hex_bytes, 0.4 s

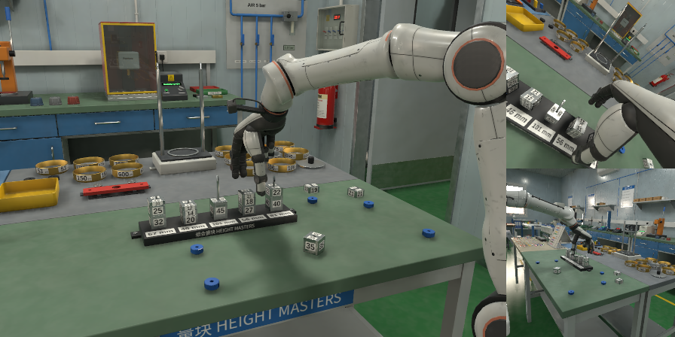R -7 330 1004, -1 100 0, -39 0 92, 119, tips 21 -2 177, 33 136 178, 9 141 178, -14 57 94, -30 56 84. Base. Camera 1219, 0 29 96, 100 -1 0

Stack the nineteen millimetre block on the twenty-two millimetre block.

64D8DD7B68008008006018028AC8017FF7418017FF73A800800800800800800800800800800
